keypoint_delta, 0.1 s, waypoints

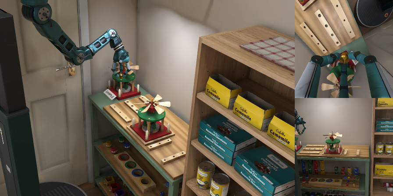R -119 966 1967, 0 100 0, -89 0 47, 22, tips 0 -19 152, 18 10 152, -15 8 152. Base. Camera 1193, 2 50 87, 100 -4 0

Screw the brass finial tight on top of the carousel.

R500499500487500505512500492t500511495i486493493m512493494 B483500501
